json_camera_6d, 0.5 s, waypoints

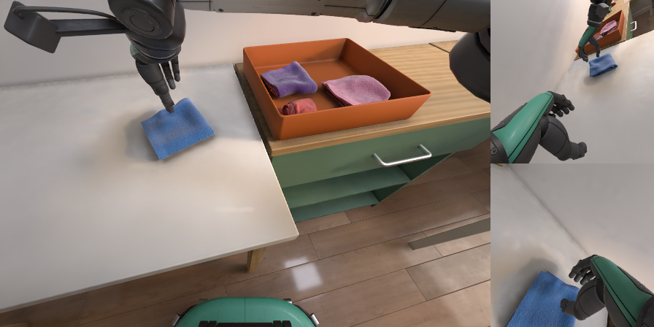R -166 -136 358, -6 49 87, -52 -76 39, 43, tips 15 18 124, 21 76 125, 4 76 125, -12 76 122, -27 78 109. L -471 -43 226, 9 49 87, -55 75 -37, 66, tips 15 -6 124, 21 -88 125, 4 -88 125, -12 -88 121, -27 -88 110. Base. Head 0 32. Camera 1087, 0 -59 -80
{"right": {"position": [-0.166, -0.136, 0.358], "rotation": [-0.851, 0.429, -0.303, -0.522, -0.758, 0.391], "gripper": 0.043, "thumb": [0.015, 0.018, 0.124], "index": [0.021, 0.076, 0.125], "middle": [0.004, 0.076, 0.125], "ring": [-0.012, 0.076, 0.122], "little": [-0.027, 0.078, 0.109]}, "left": {"position": [-0.471, -0.043, 0.226], "rotation": [0.830, 0.446, -0.336, -0.551, 0.749, -0.368], "gripper": 0.066, "thumb": [0.015, -0.006, 0.124], "index": [0.021, -0.088, 0.125], "middle": [0.004, -0.088, 0.125], "ring": [-0.012, -0.088, 0.121], "little": [-0.027, -0.088, 0.110]}, "base": [0.000, 0.000, 0.000], "head": [-0.001, 0.559]}

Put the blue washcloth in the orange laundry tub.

{"right": {"position": [-0.131, -0.089, 0.340], "rotation": [-0.833, 0.452, -0.320, -0.547, -0.763, 0.345], "gripper": 0.042, "thumb": [0.015, 0.018, 0.124], "index": [0.021, 0.076, 0.125], "middle": [0.004, 0.075, 0.125], "ring": [-0.012, 0.076, 0.122], "little": [-0.027, 0.078, 0.109]}, "left": {"position": [-0.470, -0.043, 0.226], "rotation": [0.830, 0.446, -0.336, -0.551, 0.749, -0.368], "gripper": 0.066, "thumb": [0.015, -0.007, 0.124], "index": [0.021, -0.088, 0.125], "middle": [0.004, -0.087, 0.125], "ring": [-0.012, -0.088, 0.121], "little": [-0.028, -0.089, 0.110]}, "base": [0.000, 0.000, 0.000], "head": [-0.001, 0.559]}
